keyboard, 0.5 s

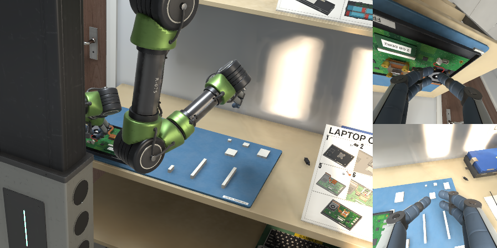R 194 733 1546, 37 68 63, 88 -3 -48, 15, tips 0 -17 146, 12 16 146, -12 15 147. L -253 938 1646, 4 84 54, -99 -3 11, 8, tips 0 14 145, 12 -12 146, -12 -13 146. Base. Camera 1854, 3 47 88, 100 -7 0

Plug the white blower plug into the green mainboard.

L> a1 f1 w1 k27 e33 j29 z5 index 0 -1 0
